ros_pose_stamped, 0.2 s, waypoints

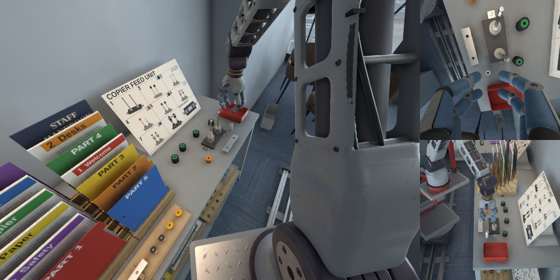R 871 -10 159, 1 0 -100, 77 64 1, 29, tips 18 -22 146, 18 23 146, -18 23 147, -18 -23 146. Head -9 47. Camera 307 177 574, 67 -11 -73, -16 -99 0
pose: {position: {x: 0.8710, y: -0.0098, z: 0.1586}, orientation: {x: 0.426, y: 0.905, z: 0.004, w: 0.006}}
gripper: {position: 0.0293}
thumb: {thumb_x: 0.0181, thumb_y: -0.0224, thumb_z: 0.1461}
index: {index_x: 0.0184, index_y: 0.0229, index_z: 0.1465}
middle: {middle_x: -0.0184, middle_y: 0.0229, middle_z: 0.1466}
ring: {ring_x: -0.0184, ring_y: -0.0227, ring_z: 0.1462}
head: {pan: -0.162, tilt: 0.825}

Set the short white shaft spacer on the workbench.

pose: {position: {x: 0.8361, y: 0.0509, z: 0.2012}, orientation: {x: 0.438, y: 0.899, z: 0.003, w: 0.002}}
gripper: {position: 0.0302}
thumb: {thumb_x: 0.0181, thumb_y: -0.0222, thumb_z: 0.1461}
index: {index_x: 0.0184, index_y: 0.0235, index_z: 0.1465}
middle: {middle_x: -0.0184, middle_y: 0.0225, middle_z: 0.1467}
ring: {ring_x: -0.0184, ring_y: -0.0223, ring_z: 0.1463}
head: {pan: -0.164, tilt: 0.824}
